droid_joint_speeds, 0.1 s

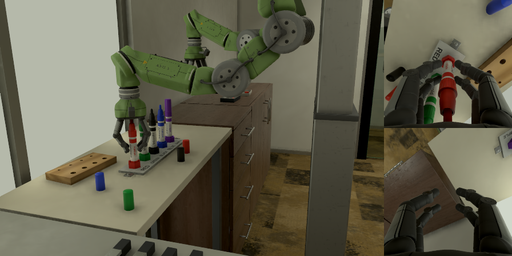R joints 23 -25 91 48 118 149 35, 442 -351 205, 0 0 -100, 50 87 0, 31, tips 19 -24 147, 18 24 146, -18 23 147, -18 -23 146. L joints 3 -22 59 67 48 -132 -105, 452 217 75, -1 0 -100, 87 50 -1, 22, tips 19 19 147, 18 -19 147, -18 -20 147, -18 20 146. Torso joints 790. Base. Camera -64 1125 398, 33 -91 -25, -94 -33 -2

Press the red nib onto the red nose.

[-0.02, 0.03, -0.02, -0.02, -0.01, 0.00, 0.01, 0.75, 0.000, 0.000, 0.000, 0.000, 0.000, 0.000, 0.000, 0.000, 0.000, 0.000, 0.000, 0.000, 0.01, 0.10, -0.19, -0.04, -0.14, 0.22, -0.15, 0.82, 0.000, 0.000, 0.000, 0.000, 0.000, 0.000, 0.000, 0.000, 0.000, 0.000, 0.000, 0.000, -0.001, 0.000, 0.000, 0.00]
